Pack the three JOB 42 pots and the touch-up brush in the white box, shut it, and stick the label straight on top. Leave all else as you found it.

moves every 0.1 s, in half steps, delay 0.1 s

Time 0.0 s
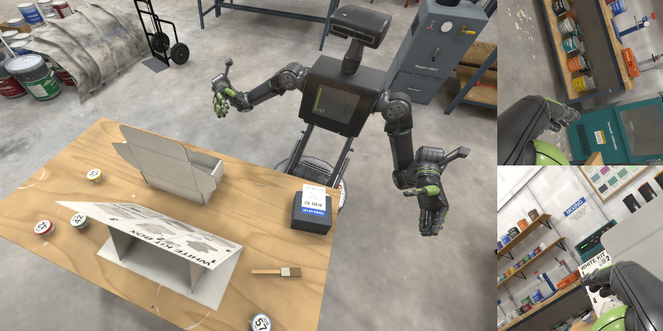C552 R491634423570508429436462433096t515488623i521606624m504606625r487607622l472604602e497699516 L621648327416492446452461579096t515512623i521394624m504394625r487393622l472396602e673709399

hold
R500494500 L500494500
R500482500e500484500 L500484500e500484500
R500468500e503468500 L501468499e500468503
R501456499e500458500 L501456499e500456500
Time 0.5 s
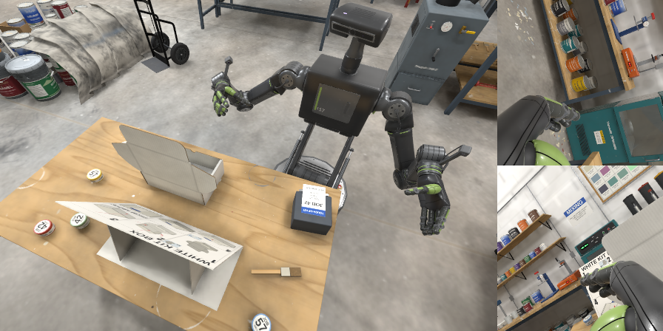C552 R491631423570508429436462433096t515488623i521606624m504606625r487607622l472604602e497697516 L621645327416492446452461579096t515512623i521394624m504394625r487393622l472396602e673707399

R501448499e493452499 L500448500e500452492
R501450499e493452499 L500450500e500454492
R499458499e499458501 L500458500e501460499
R500460500e500460500 L501460499e500460500
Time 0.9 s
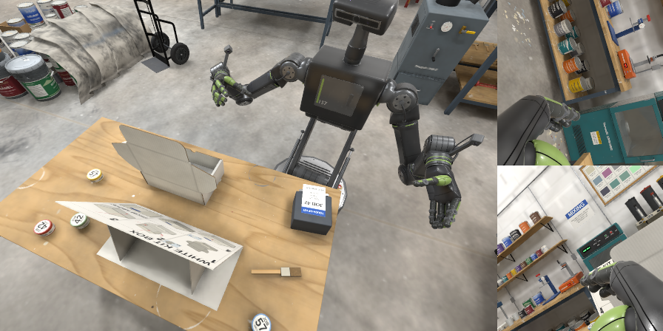C552 R491621423570508429436462433096t515488623i521606624m504606625r487607622l472604602e496687516 L621635327416492446452461579096t515512623i521394624m504394625r487393622l472396602e673697397

R500458500e500460500 L501460499e500460500
R501460499e501462499 L501462499e499462501
R501462499e501462499 L500462500e500462503
R500464500e504464501 L500464500e500464506
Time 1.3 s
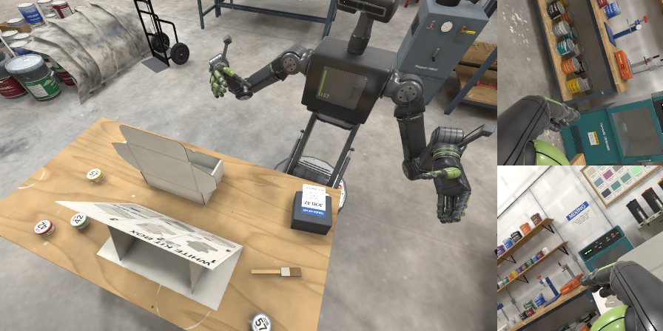C552 R491611423570508429436462433096t515488623i521606624m504606625r487607622l472604602e496676516 L621625327416492446452461579096t515512623i521394624m504394625r487393622l472396602e673686398

R500474500e510472501 L500476500e500470514
L500490500
hold
hold
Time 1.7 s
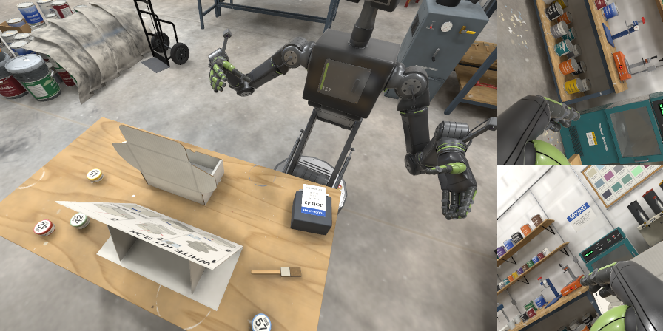C552 R491608423570508429436462433096t515488623i521606624m504606625r487607622l472604602e498673516 L621622327416493446452461579096t515512623i521394624m504394625r487393622l472396602e673683399

hold
hold
R500518486510512498500 L487512502500506486500
R498540470521524498500 L470528505499510472500
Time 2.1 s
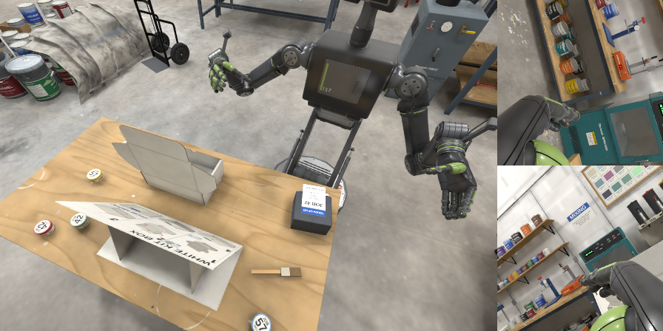C552 R491610422567510427433464434096t515488623i521606624m504606625r487607622l472604602e498672517 L619623327415496447452463580096t515512623i521394624m504394625r487393622l472396602e674682399

R499546463525526496500 L463534507499512466500
R499546463525526496500 L463532507499512466500
R499548463524528498500 L465532505499512466500
R497548462524528498500e487492491 L465532505499512463500
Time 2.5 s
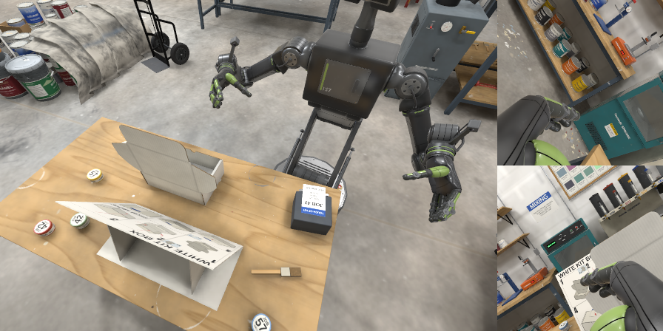C552 R490620414554521418422476442096t515488623i521606624m504606625r487607622l472604602e496668523 L612631329412515454452475584096t515512623i521394624m504394625r487393622l472396602e678680398

R496546463524528498500e484498474 L462532506499512463500
R494546462525530496500e479496464 L462534506499512466500
R494546462524530495500 L462532506499512466500
R496544463523528496500 L462532506499512466500
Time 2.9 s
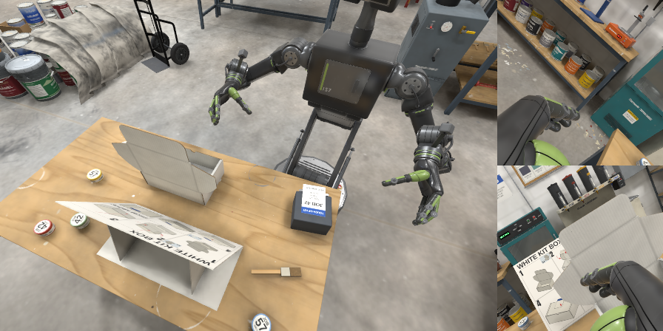C552 R488631406536536414410488457096t515488623i521606624m504606625r487607622l472604602e493666518 L604639330416538462455489588096t515512623i521394624m504394625r487393622l472396602e680675393

R496546463524528498500 L461532507499512466500
R494546462524528498500 L465530508499512469500
R494546462525528496500 L480518503499508480500
R496542466523526496500 L496504502e503492491
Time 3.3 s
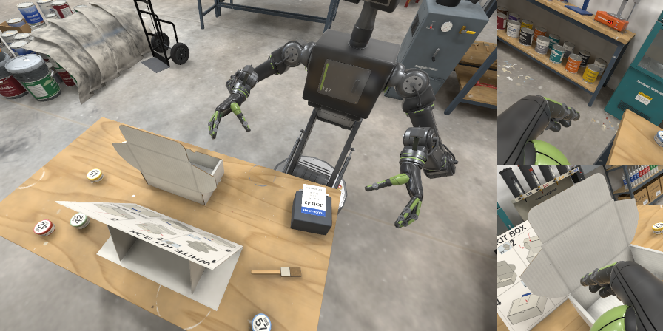C552 R486642397519550416403497476096t515488623i521606624m504606625r487607622l472604602e489667505 L596647332424557468461500592096t515512623i521394624m504394625r487393622l472396602e678671387

R499522480514516500500 L501496501500500500500e506494497
R503506494
R501498501
hold
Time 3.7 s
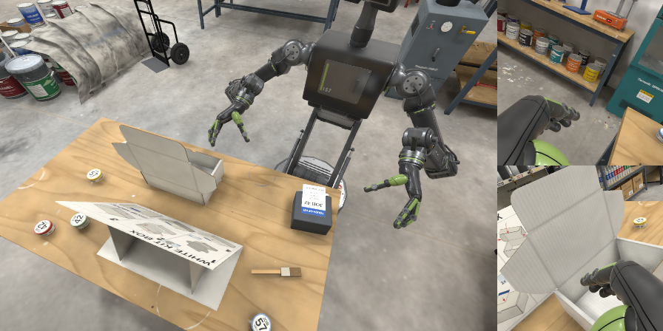C552 R486647393512557419401500486096t515488623i521606624m504606625r487607622l472604602e488668494 L596647332425558469462500592096t515512623i521394624m504394625r487393622l472396602e678669386

hold
hold
R501496501
hold
L500496503
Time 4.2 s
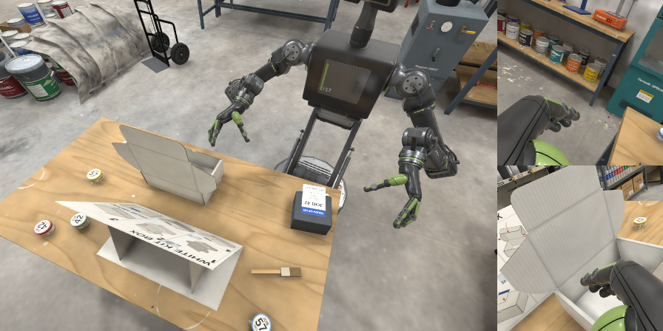C552 R486647393512557419401500485096t515488623i521606624m504606625r487607622l472604602e488668494 L596647332425558469462500592096t515512623i521394624m504394625r487393622l472396602e678670386

hold
hold
hold
B501497498
B502489490
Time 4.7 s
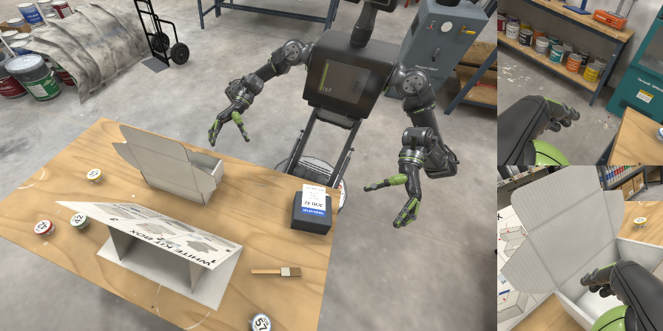C552 R486647393512557419401500485096t515488623i521606624m504606625r487607622l472604602e488668494 L595647332424558469462500592096t515512623i521394624m504394625r487393622l472396602e678669386

R497498503 B504478479
B507467469
B509457461
B510449454
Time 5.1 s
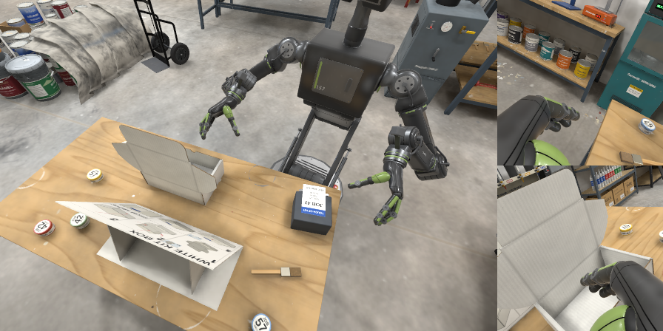C552 R474646403507558418400499491096t515488623i521606624m504606625r487607622l472604602e481668504 L580647335423557473467500594096t515512623i521394624m504394625r487393622l472396602e664669384

L499498501 B510443448
B510439444
B511438443
B511439444
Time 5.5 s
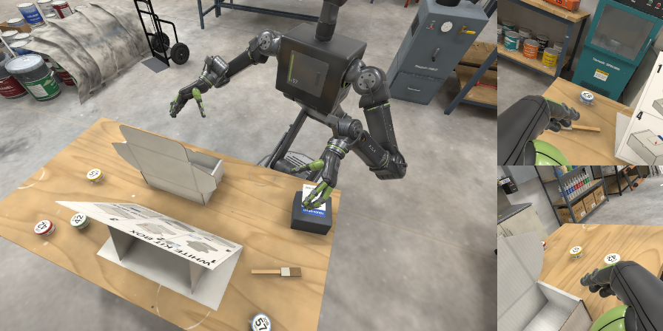C552 R440647433494558418400500507096t515488623i521606624m504606625r487607622l472604602e464668531 L534647349420558485482500598096t515512623i521394624m504394625r487393622l472396602e626669385

B510442447
B509448452
B508455458
B507464466
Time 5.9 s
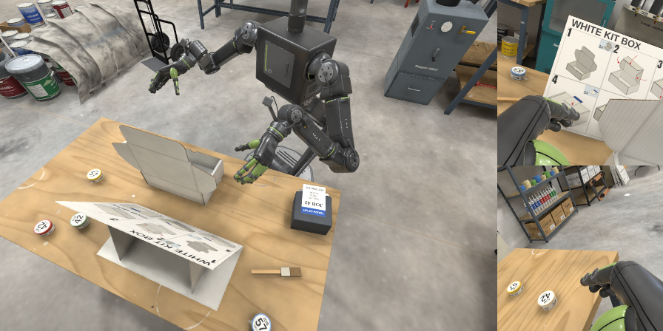C552 R411647470481557420403500523096t515488623i521606624m504606625r487607622l472604602e451668562 L490647372418558499498500600096t515512623i521394624m504394625r487393622l472396602e587669392

B505475476
B503486487
hold
hold
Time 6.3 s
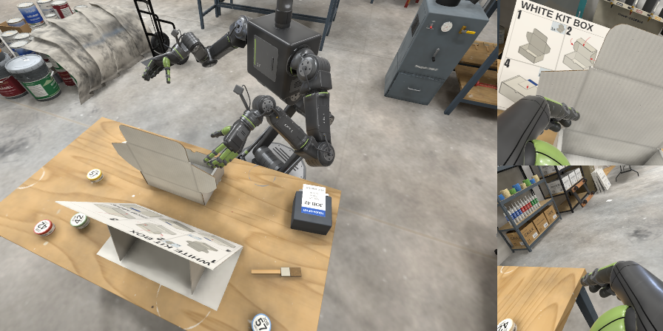C552 R400647489475557422405500530096t515488623i521606624m504606625r487607622l472604602e446668577 L471647386419558505506500600096t515512623i521394624m504394625r487393622l472396602e570669397

hold
hold
hold
hold
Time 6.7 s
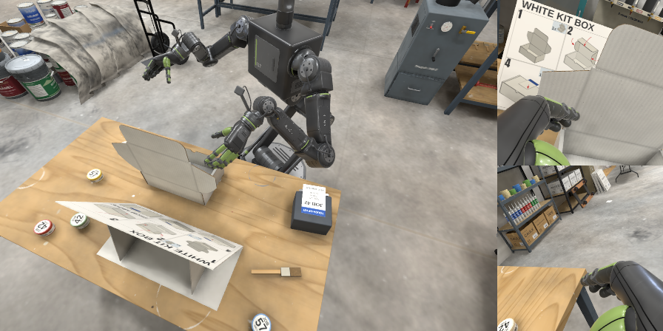C552 R401647488475557422405500530096t515488623i521606624m504606625r487607622l472604602e447668578 L472647385418557505506500600096t515512623i521394624m504394625r487393622l472396602e569669397

hold
hold
hold
Li499500500m500505500r500501500
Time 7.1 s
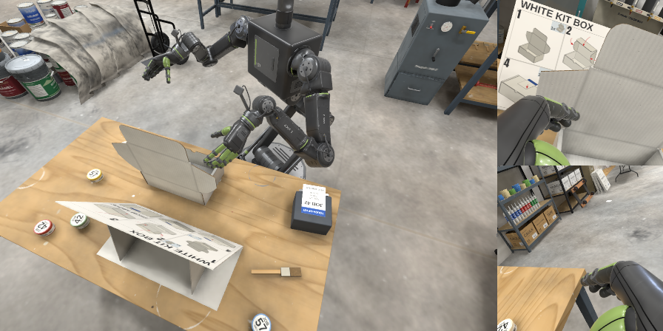C552 R400647488475557422405500530096t515488623i521606624m504606625r487607622l472604602e447668578 L472647385418558505506500600096t515512623i521394624m504394625r487393622l472396602e569669397

Li497500500m500529496r500518501l500505503
Li496500500m501553477r501547490l503533506
Li496500500m502551460r502561461l507560489
Li497500500m502529457r502542450l507555459
